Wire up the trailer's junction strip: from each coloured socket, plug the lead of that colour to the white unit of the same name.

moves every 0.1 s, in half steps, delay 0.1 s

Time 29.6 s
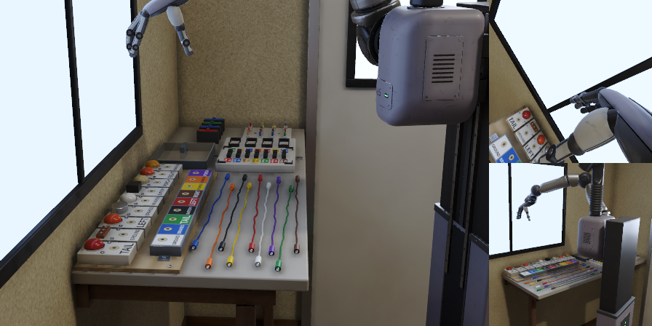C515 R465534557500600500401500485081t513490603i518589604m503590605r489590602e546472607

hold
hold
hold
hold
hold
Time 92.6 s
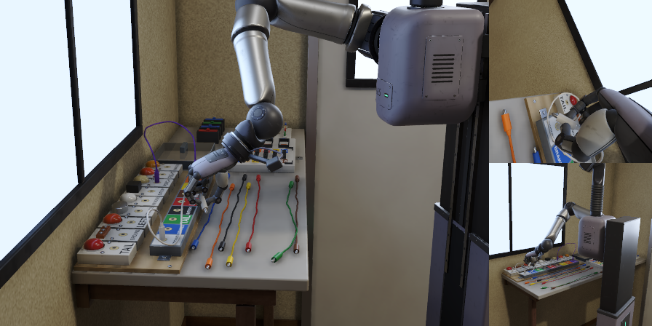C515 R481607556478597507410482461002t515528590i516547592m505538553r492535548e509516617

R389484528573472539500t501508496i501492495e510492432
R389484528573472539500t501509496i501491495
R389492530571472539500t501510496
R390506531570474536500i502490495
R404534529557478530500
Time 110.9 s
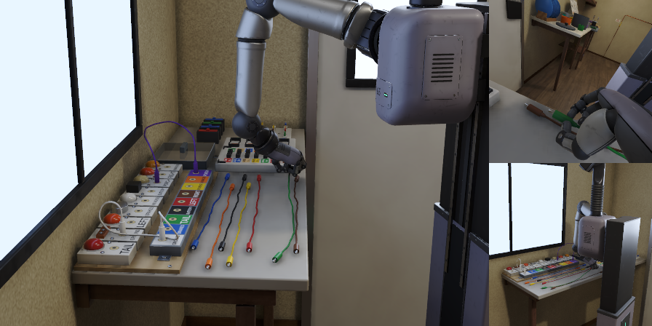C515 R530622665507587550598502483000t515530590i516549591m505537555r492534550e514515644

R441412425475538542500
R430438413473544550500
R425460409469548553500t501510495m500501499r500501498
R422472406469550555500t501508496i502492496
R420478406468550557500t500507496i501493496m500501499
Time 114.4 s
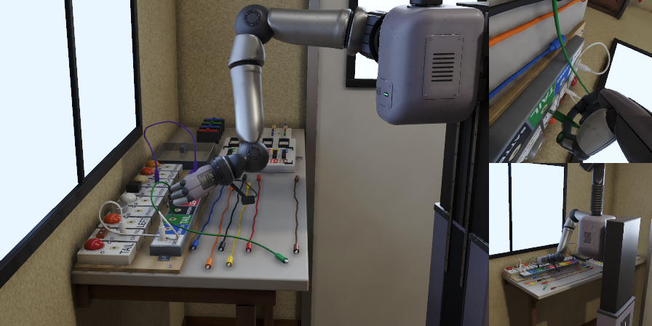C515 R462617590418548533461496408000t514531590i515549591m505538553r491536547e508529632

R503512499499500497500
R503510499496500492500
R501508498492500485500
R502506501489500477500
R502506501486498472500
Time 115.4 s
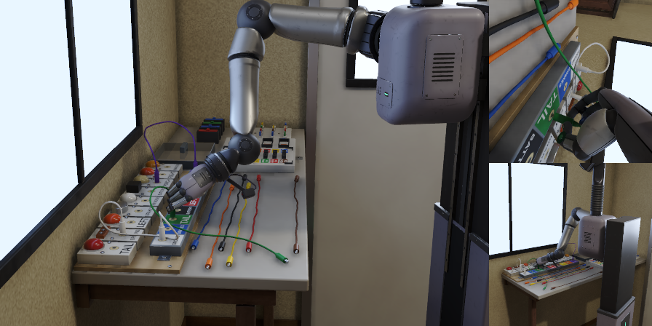C515 R463621591429565527461494408000t513531590i515550591m505538553r491536547e509526636

hold
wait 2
R502504501498500499500
R502508501494500500500t503516491i503484490r500500501
R501510503492500499500t505523484i505478483
R503512503491500501500
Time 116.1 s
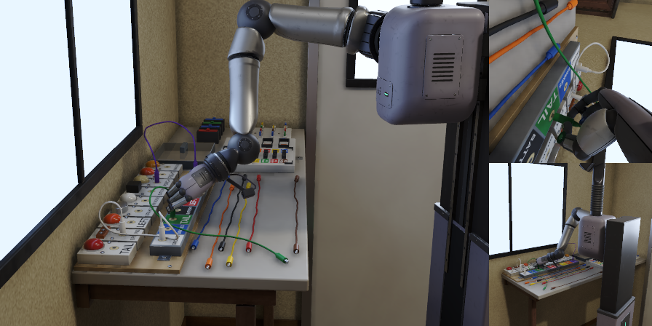C515 R463621591429566526461494408000t513531590i515550592m505538553r491536547e509527636

R503514503491500501500t505523483i505477482
R504516501492500504500r500500499
R504516501493500502500
R504516501493500502500
hold
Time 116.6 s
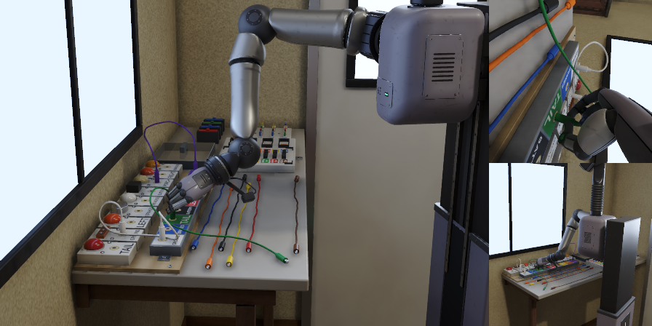C515 R462623591428566522461487409000t512532590i515550592m505538553r491536547e510530639

hold
R503508499505500497500
R503504499510500495500e498494493
R503500497513498494500
R503498497510500495500
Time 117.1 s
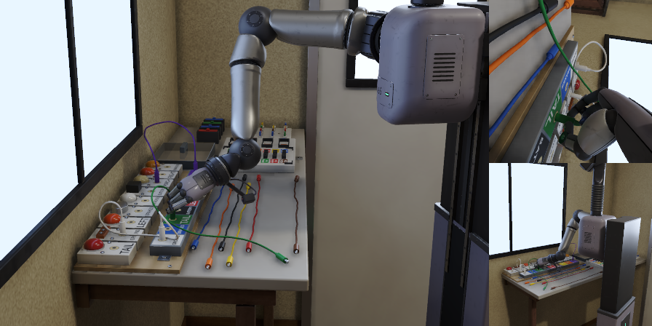C515 R463623591428566521461487409000t512532589i515550592m505538553r491536547e510530639

hold
hold
R503498499503500499500
hold
hold
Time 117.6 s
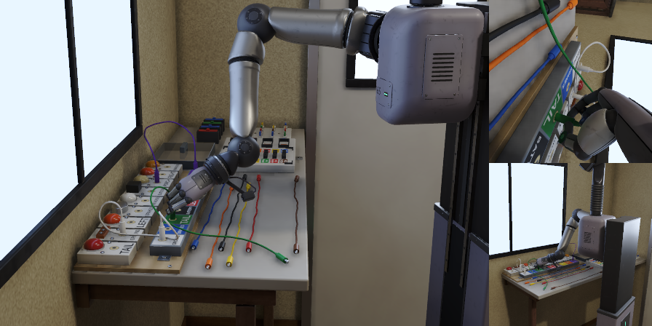C515 R463623591429567524460491409000t512532590i515550592m505538553r491536547e509529638

hold
Rt506523483i506476481
Rt505517489i504482487m500499502r501499502
Rt503503498i501494495m500500505r501499504
Rt502493500i500504499m500499509r501498508
Rt502491501i499506499r500499508
R503500499t501490501i499506500m500499504r500499507
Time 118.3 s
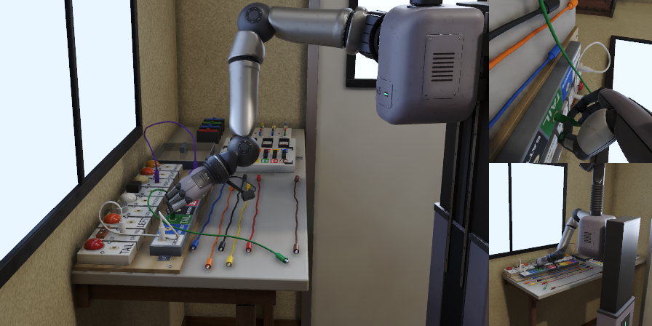C515 R463622591430567525460492408000t513531590i515550592m505537556r492535549e509528638

Rt500495501m500500502r499500505
Ri500501500
Rt500501500
Ri500499500
R503496497r501500500
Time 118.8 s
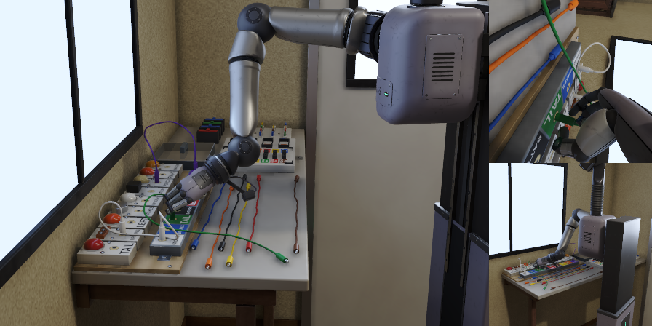C515 R463623591430567525460492408011t514523591i514556591m505536562r491534558e509528638

R516478491r501500499
R530452485
R543418479r500500498
R553394474497500497500e523414514
R569398464486506485500e527416520
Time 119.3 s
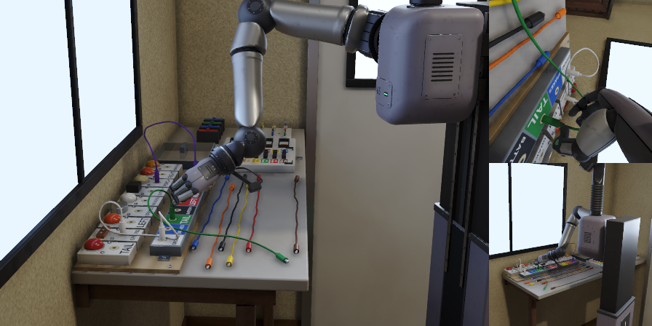C515 R466617589430567524461492408010t514524591i514556591m505536562r492534557e510524638

R582418452474514470500e526434522
R589456443464522456500e517468518
R589490437457526447500
R589514437452526442500
R587526436450526441500
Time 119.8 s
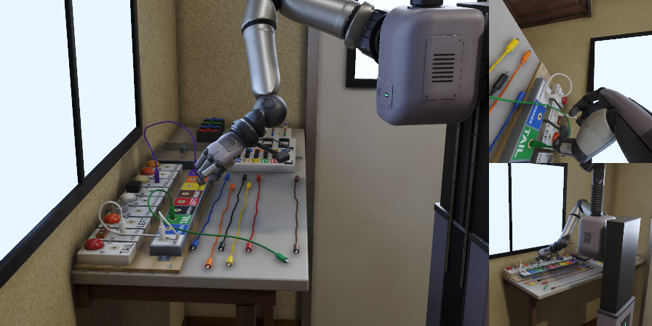C515 R481604581446582518450486414010t514524591i514556591m505536562r492534556e514513641

R587528436450526441500
R587530436450528441500
R585530436450528441500
R586530438450528441500
R586532438450528441500
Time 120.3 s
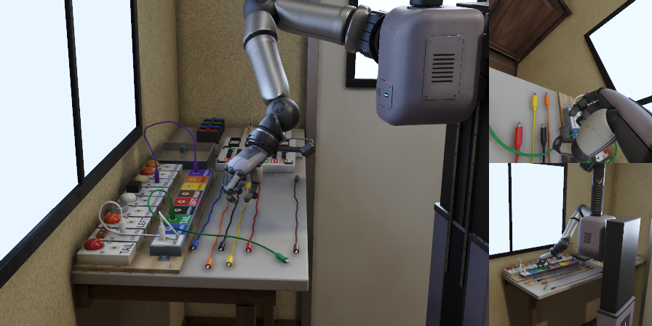C515 R501611567488599491428485433010t514524591i514556591m505536562r492534556e512522644

R586536438450528441500
R581550441453526444500e509616518
R572566448458524450500e516626514
R553576463470516464500e520616509
R532576479482510479500
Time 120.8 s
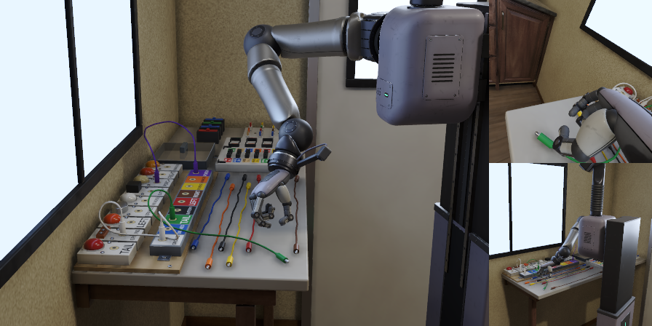C515 R518619554520590460414497450010t514524591i514556591m505536562r492534556e513541647

R516556491
hold
hold
hold
R501500498
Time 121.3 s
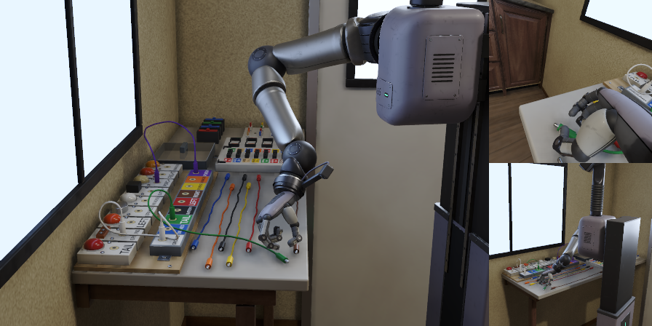C515 R521628553525586455412500452010t514524591i514556591m505536562r492534556e515553647

hold
hold
hold
hold
R499500497
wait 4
R503514497
R503528497
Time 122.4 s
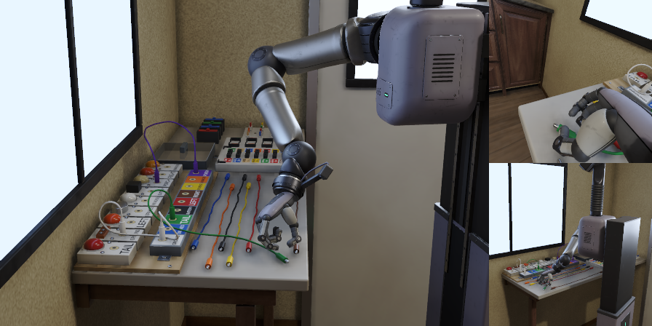C515 R521628552525586455412500452010t514524591i514556591m505536562r492534556e515553646

R503536497
R501534498
R499524504
R495514509
R493508515
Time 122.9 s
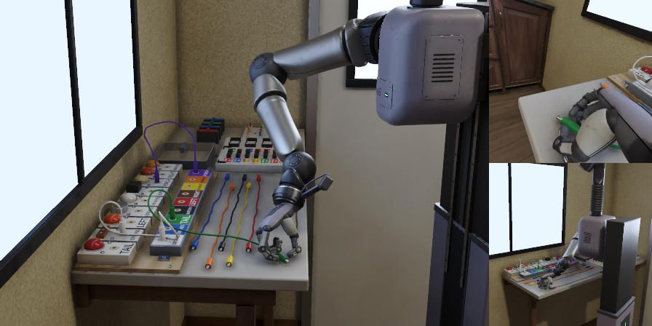C515 R521634552525586455412500452010t514524591i514556591m505536562r492534556e516557645

R492506516
R494506513
hold
hold
hold
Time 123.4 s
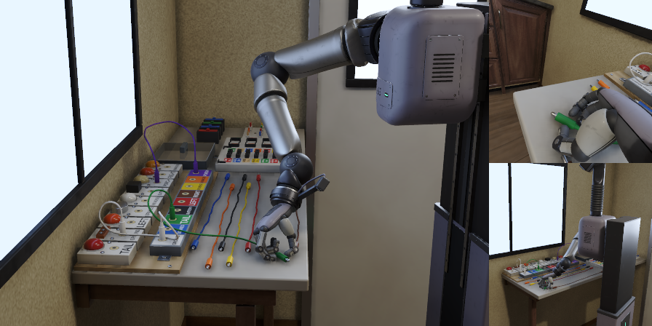C515 R519635555525586455412500452010t515524590i514555591m505536562r492534556e517557647

Rt499499500
hold
Ri500500501
hold
hold
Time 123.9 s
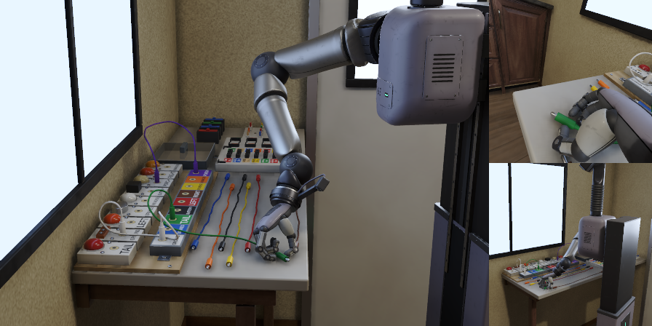C515 R519635555525586455412500452010t515523590i515555591m505536562r492534556e517557647

Rt499502500i500498500
Rt499504500i500495500
hold
Rt500504500i501495500
Ri501495500
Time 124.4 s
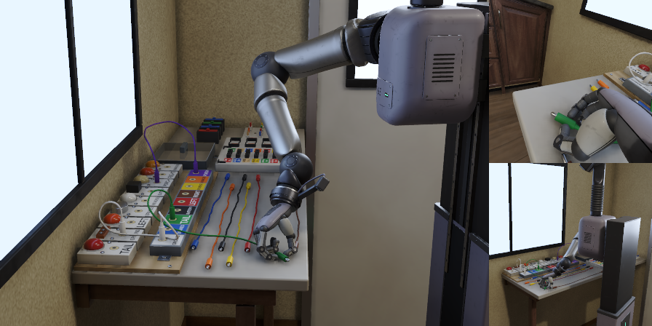C515 R519635555525586455412500452005t515526590i515551592m505537562r492534556e517557648

Ri501495500
Rt500498500i500499500
Rt500504498i501495497m500500499r500500499
Rt500508496i501492495m500500497r500500497
Rt501511495i502490494
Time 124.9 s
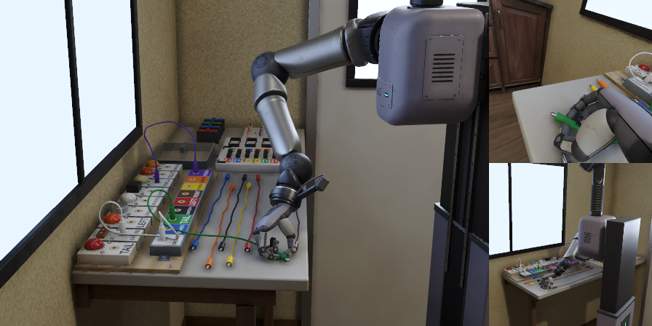C515 R519635555525586455412500452002t515527590i516547591m505537562r492534555e517557648

R501498498t500508497i501493497m500500497
R501476498t500504499i501496499m500500497r500500498
R499448497r500500498
R492412497503500503500m500500497r500500498e486436510
R484386497508498507500r500500498
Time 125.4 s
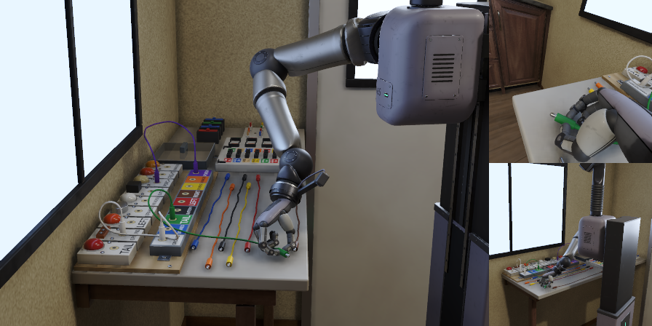C515 R519631555525586455412500452002t515528590i516547592m506537557r492534551e516555648

R460378495520496517500
R433382492533492528500t500505498i500495497m500500498r500500498
R405404487546490539500m500500498r500501498e468346420
R387430485557490544500t500504498e476360397
R376450486561488550500t501504498m500501498
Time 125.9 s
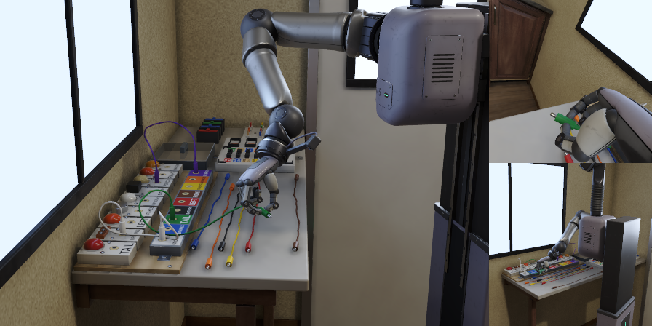C515 R508610554512595471414495449002t514528590i515547591m506537554r492534549e511532643

R372464484563488551500i501496498r500501499
R370468486562488553500
R370470484562488553500t501506498i501495498e509442374
R370472484562488553500t501507497i501494497r500501499e513462380
R372472484562488553500t501508497i501493496e514484382
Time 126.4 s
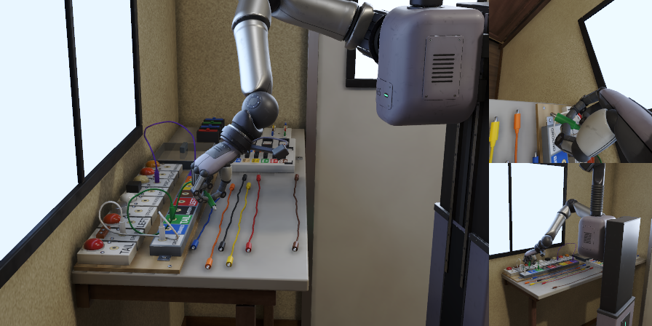C515 R481604553479597512422490439002t515527590i516547592m506538553r492535548e510512620

R372474484562488553500t501509496i502492495e516500389
R372474484562488553500t501510496i502491495e517516394
R372480486562488553500t501510495e516536398
R374490487563488551500t501511495i500490495e512560407
R389516490553488543500e500590430
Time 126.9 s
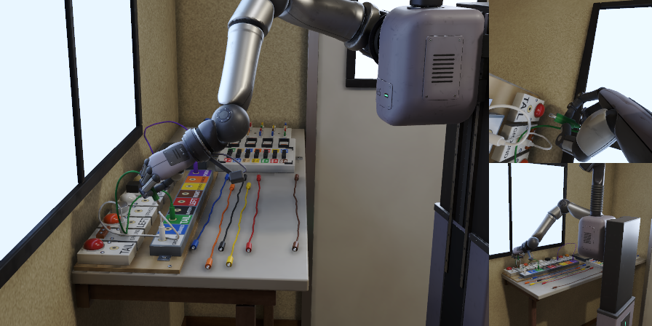C515 R455598551446571545430492429001t514528590i519546591m506538553r492536547e513512599

R411546495541490535500e493612458
R440572503525494521500e491616478
R465588509513496513500
R482588511e496600505
R492580510t503510495i502491495e499586508
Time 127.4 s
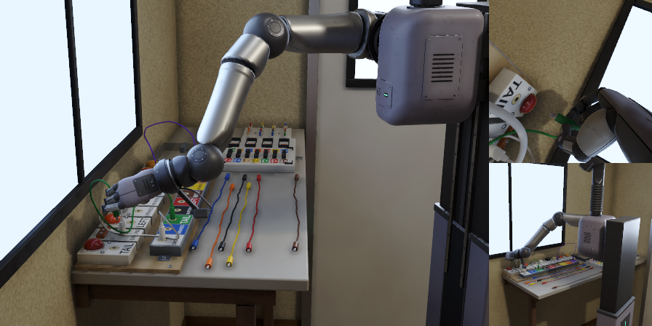C515 R439608551432548555435496424001t514528590i516546592m506538553r492536547e513531589

R495556509t502507497i501494497
R498532506500500500500t502505498i501496498
hold
hold
hold
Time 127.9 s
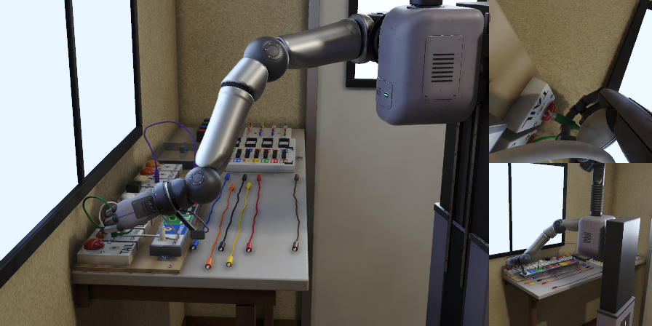C515 R438617552432548555435496424002t515528591i516547592m506538553r492536547e513542590

hold
hold
hold
R504498501
hold
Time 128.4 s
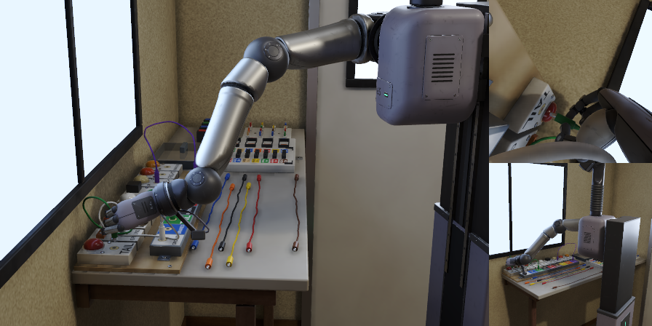C515 R438617552432548555435496424002t515528591i516547592m506538553r492536547e513542590

hold
hold
R500508500498500506500
R499518502496500511500
R500522500
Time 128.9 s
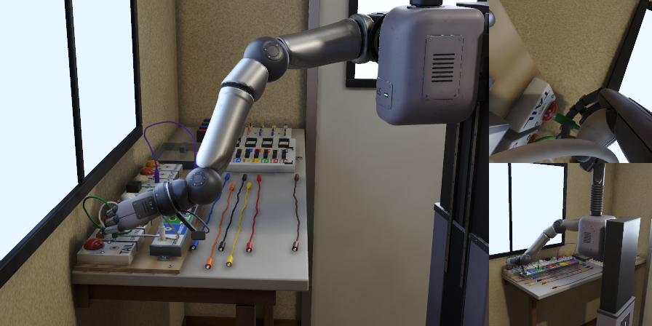C515 R438617552431547555435495424002t515528591i516547592m506538553r492536547e513542590

R502518501496500507500
R503512499496500501500
R502510501494500494500
R502508501487498487500
R502506501481498481500
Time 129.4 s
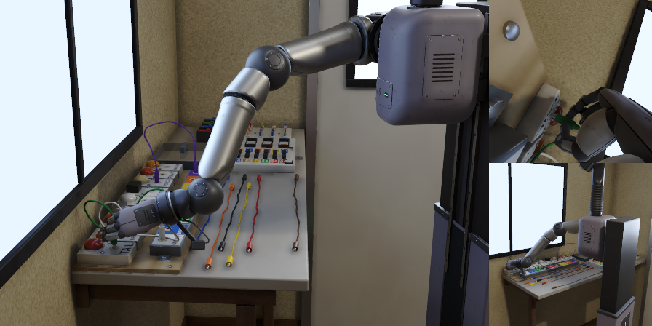C515 R438621552430548554435491424002t515528591i516547592m506538553r492536547e514546590

R502506501476496477500
R502504501475496475500t501506497i501494497
R502504501481496481500t501508497i501492496
Rt501509496i501491495
R503502499t501510496i501490495
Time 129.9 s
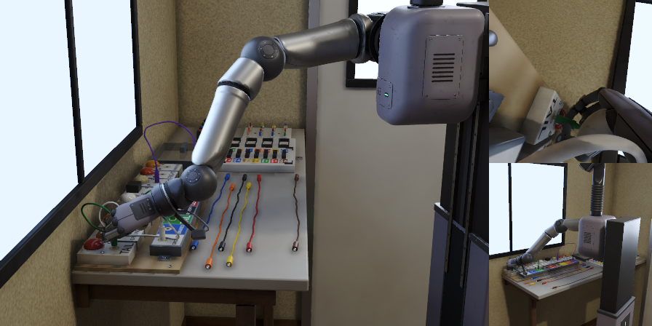C515 R438622552437564544436489424002t514528590i516547592m506538553r492536547e511542594

Rt502511495i502489494
hold
hold
Ri501488493
hold
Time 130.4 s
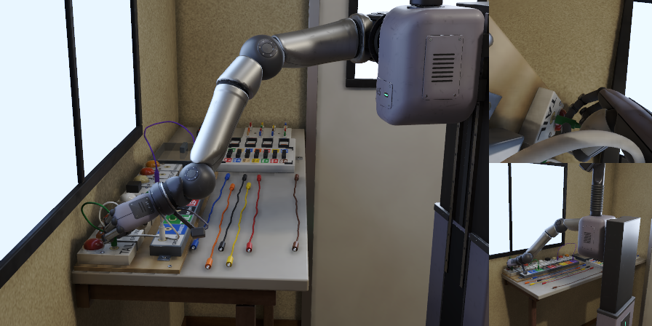C515 R438622552437565543436489424001t514528590i517547592m506538553r492536547e511542595

R504504499t503516491i502484489m500500501r500500501
R504506501498500499500t505524484i505478482
R504508501496500501500t505525482i506477480
R504512501495500503500
R504514501494500504500m500500499r500500499
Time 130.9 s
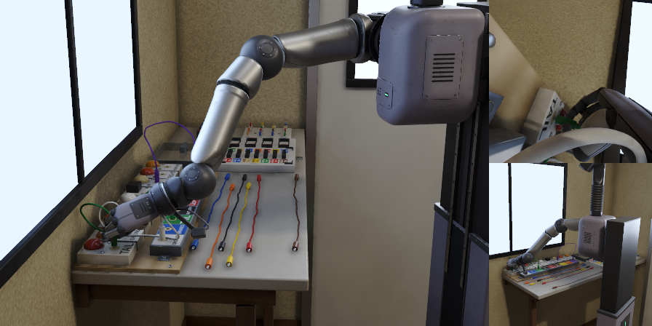C515 R438622552437565543436488424001t513529590i515547592m506538553r492536547e511542595

R504516501494500504500t505525482
R504518501494500504500i506476479
R504518501494500504500
R504518501495500503500
hold
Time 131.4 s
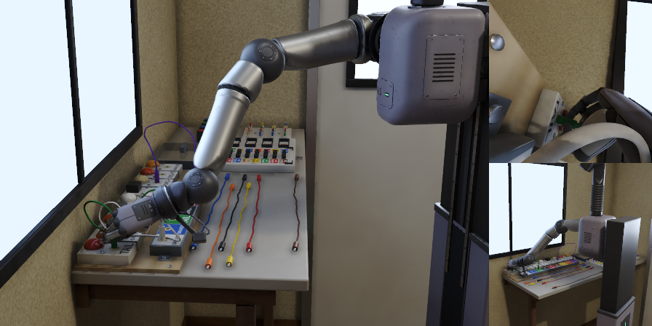C515 R438623552435565540436483425000t513529590i515547593m506538553r492536547e511544596

R502514501501500498500
R503510499506500494500
R501506496510498491500
R501502496510498491500
R501500496
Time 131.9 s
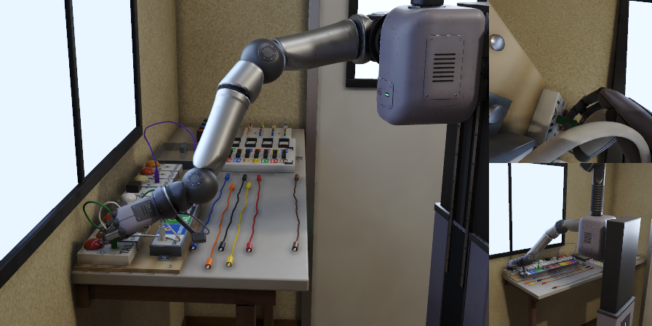C515 R438623552436565541436485425000t513529590i515547593m506538552r492536547e511544595

R503500497506500496500
hold
R503500499
R503500499500500500500
hold
hold
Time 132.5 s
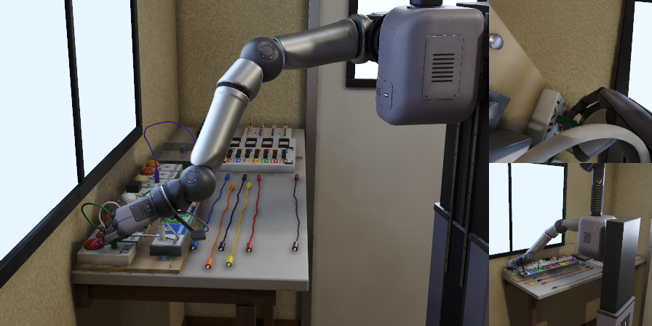C515 R438623552438565543436489424000t513529590i515547593m506538552r492536547e511543595

hold
Rt505524483i506476480r500500501
Rt504515491i504485489m500499503r500499503
Rt502502498i500500496m500498506r500499504
Rt501494501i499508499m500499506r500497506
Rt502493501i499509499m500500505r500498507
Rt501492502i499509500r500499507
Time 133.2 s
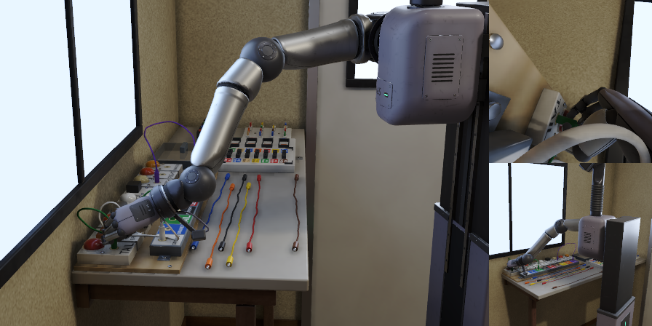C515 R438623552438566543436489424001t513529590i515549591m506536557r492535550e511543595

Rt501497500i500503500m500500504r500500506
Rt500500499
hold
Ri500499500
R506490496r499501500
R518470485
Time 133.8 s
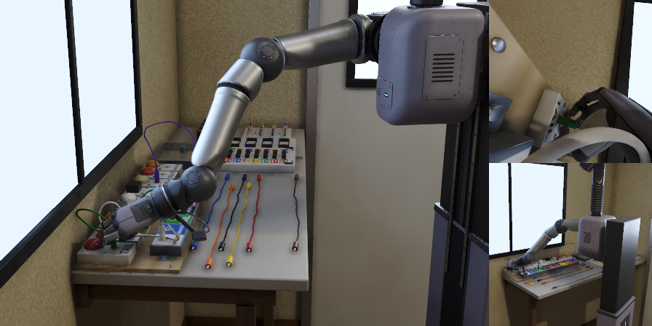C515 R439624552438566543436489424010t515523590i515556591m506536562r492533558e511543595

R530440474r499501499
R541406465r500500499
R556388470493504496500r501500498e495400515
R582400490476514490500
R604430512458526482500
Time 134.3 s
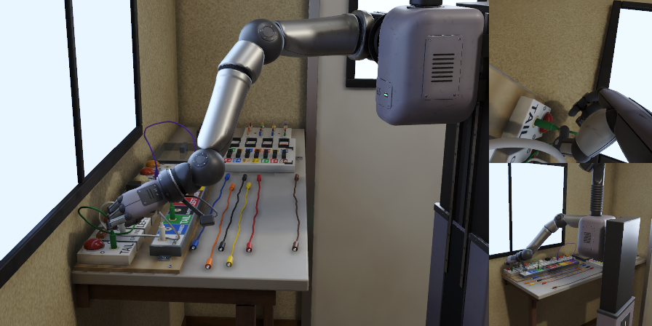C515 R444612548438566543436488424010t515523590i515556591m506536562r491534557e511532595

R619470529443534475500
R625498542436538472500
R626516547432540471500e486502599
R627524549430542470500e487522601
R626526551431542468500e491534602
